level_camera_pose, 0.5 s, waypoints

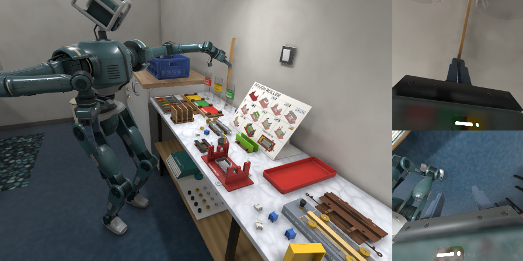R -378 418 713, 1 100 1, 12 1 -99, 66. L 247 287 1539, 79 55 27, -32 0 95, 5. Base. Camera 597, 2 48 88, 100 -4 0
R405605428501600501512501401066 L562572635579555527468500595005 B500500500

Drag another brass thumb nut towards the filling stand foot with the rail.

R405605429500600501512501401066 L560571633586551492514492599000
